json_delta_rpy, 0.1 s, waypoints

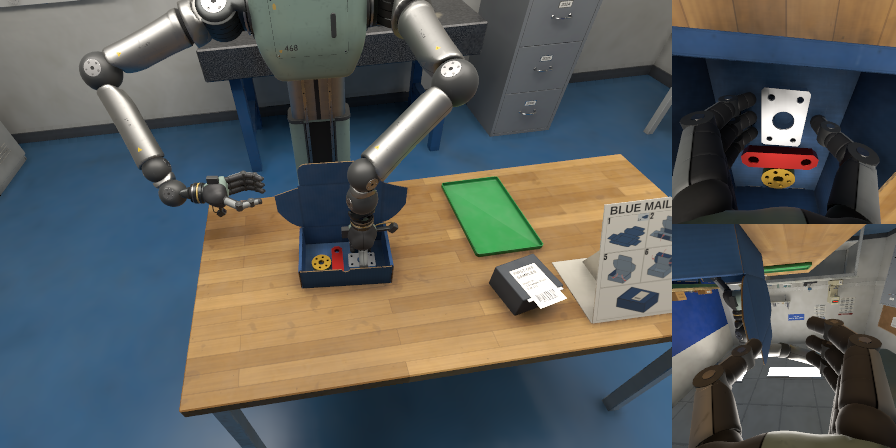R 363 -190 164, 1 100 -8, -100 1 -1, 51, tips 0 -35 145, 23 34 147, 0 33 147, -23 34 147. L 517 92 20, 0 0 -100, 100 -2 0, 62, tips 0 41 145, 23 -39 146, 0 -40 146, -23 -39 146. Base. Camera 1183 12 869, -69 1 -72, 7 100 -4

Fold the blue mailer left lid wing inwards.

{"right": {"position": {"x": 1.0, "y": 4.6, "z": -0.7}, "rotation": {"roll": -0.2, "pitch": 0.0, "yaw": 0.5}, "thumb": {"thumb_x": 0.0, "thumb_y": 0.0, "thumb_z": 0.1}, "index": {"index_x": 0.0, "index_y": 0.3, "index_z": 0.0}, "middle": {"middle_x": 0.0, "middle_y": -0.5, "middle_z": 0.0}, "ring": {"ring_x": 0.0, "ring_y": -0.4, "ring_z": -0.1}}, "left": {"position": {"x": -1.2, "y": 0.2, "z": -7.1}, "rotation": {"roll": 0.1, "pitch": -0.8, "yaw": 0.0}, "grip": 0.50, "thumb": {"thumb_x": 0.0, "thumb_y": 0.3, "thumb_z": 0.5}, "index": {"index_x": 0.0, "index_y": 0.0, "index_z": 1.0}, "middle": {"middle_x": 0.0, "middle_y": 0.2, "middle_z": 0.2}, "ring": {"ring_x": 0.0, "ring_y": -0.5, "ring_z": 0.1}}, "base": {"forward": -0.1, "left": -0.1, "turn_left": 0.0}}
